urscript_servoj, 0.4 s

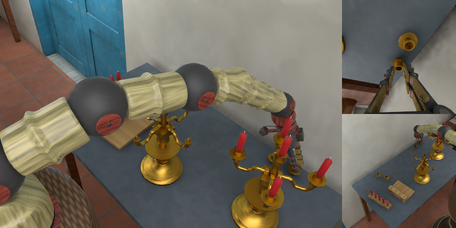R joints 9 74 15 36 -32 42 74, 889 -228 792, 22 -39 -89, 87 49 -1, 26. Torso joints 294. Base. Camera 64 -450 1700, 48 53 -70, 77 -64 4
servoj([0.1492, 1.2869, 0.2637, 0.6366, -0.5635, 0.7316, 1.2883])
rq_move(205)
set_torso([0.294])
set_base([0.000, 0.000, 0.0000])

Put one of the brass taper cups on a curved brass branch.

servoj([0.1245, 1.0946, 0.3581, 0.7870, -0.6021, 0.6947, 1.3584])
rq_move(254)
set_base([0.000, 0.000, -0.0001])
